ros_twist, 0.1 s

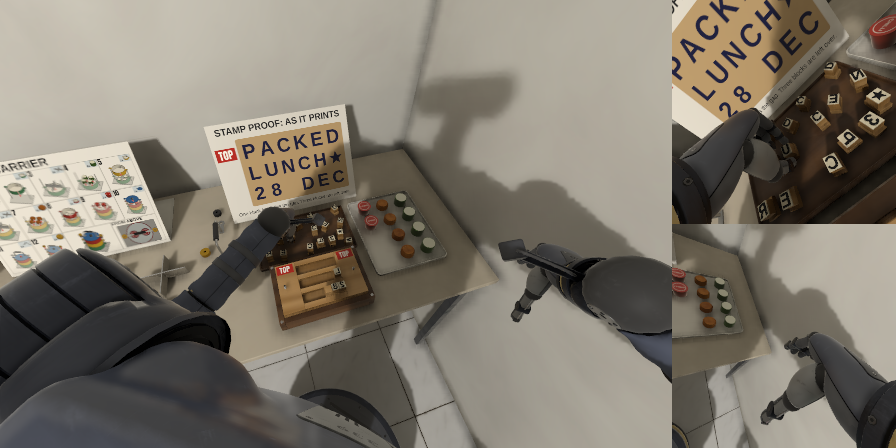R 458 -146 261, 0 0 -100, 100 0 0, 96, tips 15 -12 123, 21 106 124, 4 106 125, -13 107 122, -28 104 102. L 468 392 31, 0 0 -100, -81 -59 0, 12, tips 15 -28 124, 15 -66 126, 7 -44 74, -10 -40 66, -21 -39 60. Base. Head 29 52. Camera 115 37 708, 53 30 -79, 49 -87 0

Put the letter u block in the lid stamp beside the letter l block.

right_twist: {linear: {x: 0.000, y: 0.000, z: 0.000}, angular: {x: 0.00, y: 0.00, z: 0.00}}
right_gripper: {position: 0.096}
right_thumb: {thumb_x: 0.000, thumb_y: 0.000, thumb_z: 0.000}
right_index: {index_x: 0.000, index_y: 0.000, index_z: 0.000}
right_middle: {middle_x: 0.000, middle_y: 0.000, middle_z: 0.000}
right_ring: {ring_x: 0.000, ring_y: 0.000, ring_z: 0.000}
right_little: {little_x: 0.000, little_y: 0.000, little_z: 0.000}
left_twist: {linear: {x: 0.000, y: 0.000, z: -0.005}, angular: {x: 0.00, y: 0.00, z: 0.00}}
left_gripper: {position: 0.004}
left_thumb: {thumb_x: 0.000, thumb_y: 0.000, thumb_z: 0.000}
left_index: {index_x: 0.000, index_y: 0.010, index_z: 0.000}
left_middle: {middle_x: 0.000, middle_y: 0.000, middle_z: 0.000}
left_ring: {ring_x: 0.000, ring_y: 0.000, ring_z: 0.000}
left_little: {little_x: 0.000, little_y: 0.000, little_z: 0.000}
cmd_vel: {linear: {x: 0.000, y: 0.000}, angular: {z: 0.00}}
head: {pan: 0.00, tilt: 0.00}
